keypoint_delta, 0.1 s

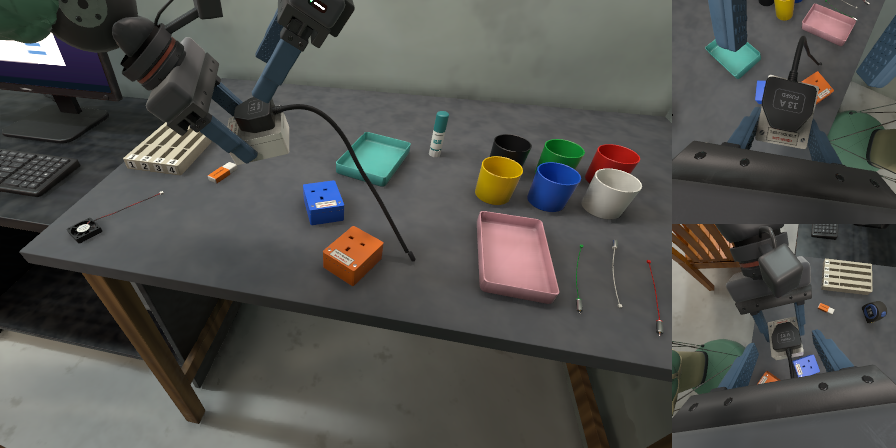R -81 155 438, -56 82 8, -9 -15 98, 76. L -118 245 445, 60 78 17, 9 15 -99, 60. Camera 432, 0 67 74, 100 0 0

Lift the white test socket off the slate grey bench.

R501500500 L501500500499498510500501490
